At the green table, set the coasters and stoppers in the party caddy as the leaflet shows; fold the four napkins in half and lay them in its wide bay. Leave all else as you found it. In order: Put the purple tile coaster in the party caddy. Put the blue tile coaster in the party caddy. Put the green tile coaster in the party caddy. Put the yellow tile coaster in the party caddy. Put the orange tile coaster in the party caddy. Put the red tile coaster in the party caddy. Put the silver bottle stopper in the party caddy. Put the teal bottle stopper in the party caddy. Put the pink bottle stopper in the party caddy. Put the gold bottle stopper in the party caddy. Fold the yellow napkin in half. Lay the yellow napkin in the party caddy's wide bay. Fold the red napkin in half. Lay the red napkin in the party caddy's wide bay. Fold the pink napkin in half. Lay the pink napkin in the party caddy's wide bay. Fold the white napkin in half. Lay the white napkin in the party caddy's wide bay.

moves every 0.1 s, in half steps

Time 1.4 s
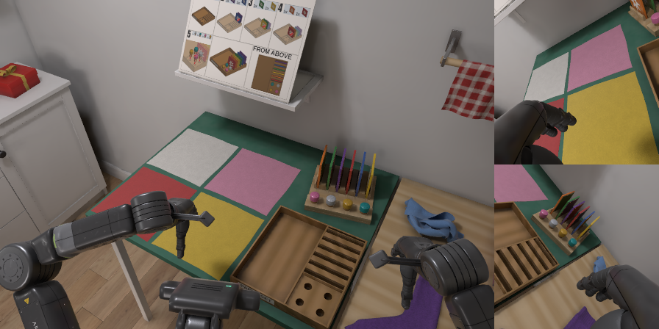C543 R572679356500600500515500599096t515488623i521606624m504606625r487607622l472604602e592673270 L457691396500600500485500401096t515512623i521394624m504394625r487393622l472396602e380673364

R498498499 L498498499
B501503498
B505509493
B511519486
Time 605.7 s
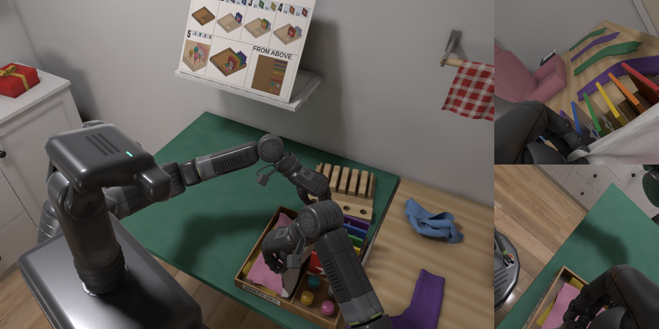C543 R513709382513599493413515547000t515544622i522555625m504555624r488551622l472552609e553689311 L541710428523597488415526546000t516456623i522443626m504444625r487449622l472447609e437687438

R487504505499500497500 L484504506497500496500
R487504505500500496500 L483504508497500496500
R487504505498500495500 L483504508
R484504506 L483504508499500497500
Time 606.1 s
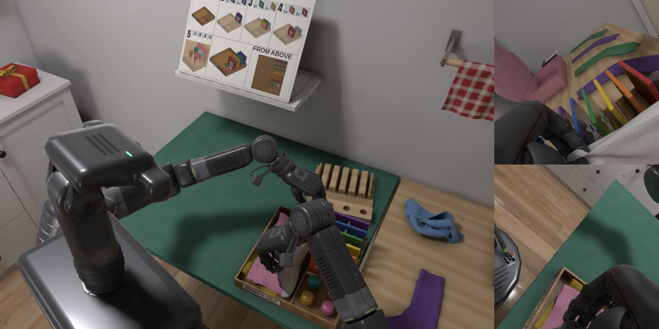C543 R511710383516598492413518547000t515544622i522555625m504555624r488551622l472552609e552689313 L538711429524596487415528546000t516456623i522443626m504444625r487449622l472447609e433689439

R484504506499500497500 L483504508497500496500
R487508505499500497500 L483506508497500496500
R487508505499500497500 L486506507499500497500
R487508505499500497500 L486506507499500497500
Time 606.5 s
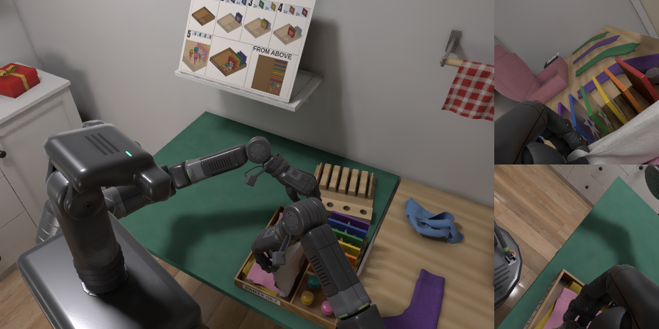C543 R508712384518598491414520547000t515544622i522555625m504555624r488551622l472552609e551689316 L535713431527595486416530545000t516456623i522443626m504444625r487449622l472447609e430691439

R485508504499500497500 L486508507499500497500
R487508505499500497500 L486508507499500497500
R487508505499500497500 L487506505499500497500
R490506502499500497500 L489504504
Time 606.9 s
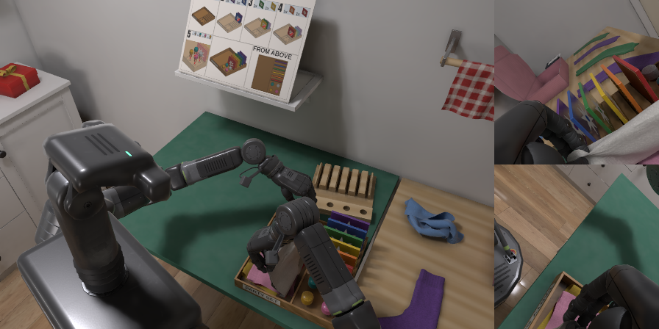C543 R506714386520598490414522546000t515544622i522555625m504555624r488551622l472552609e550690318 L532714433528595485417532545000t516456623i522443626m504444625r487449622l472447609e426693440

R493504501 L493502501
hold
hold
hold
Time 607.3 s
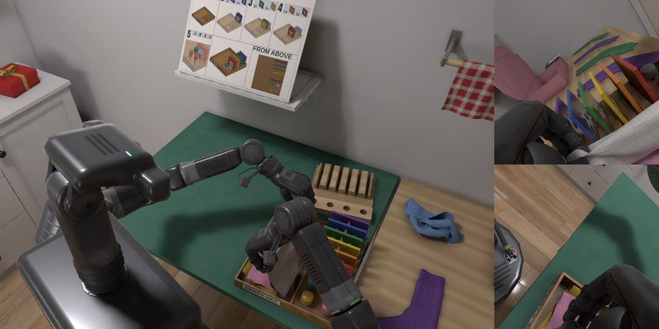C543 R505714386520597489414523546000t515544622i522555625m504555624r488551622l472552609e549690319 L532715433528595485417532545000t516456623i522443626m504444625r487449622l472447609e425694440

hold
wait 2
R499496497 L501496498
R502496496 L504494497
R503494495 L506490496
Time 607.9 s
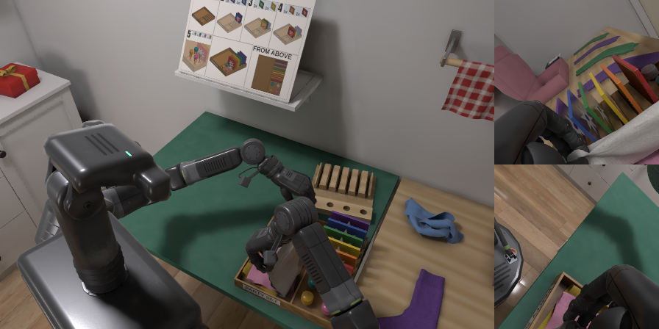C543 R506714386520597489414523546000t515544622i522555625m504555624r488551622l472552609e549690319 L532714433528595485417532545000t516456623i522443626m504444625r487449622l472447609e426693440

R504492495 L507486494e507490503
R504490495 L508484493e507488503
R505490494 L507484494
R505490494 L510484493
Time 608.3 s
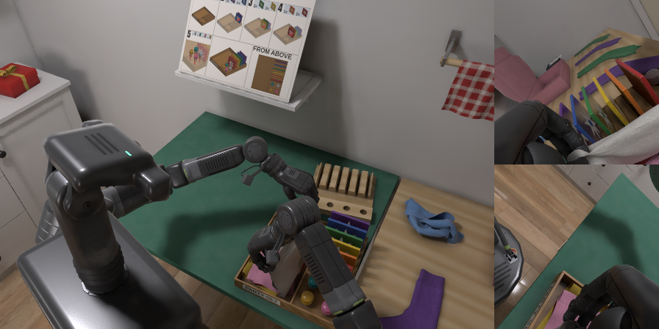C543 R507712385520597490414522546000t515544622i522555625m504555624r488551622l472552609e550689318 L534712432528595485417532545000t516456623i522443626m504444625r487449622l472447609e427691440

R507492494 L510484493
R507492494 L510484493
R505492494 L510486493
R503492495 L507488494
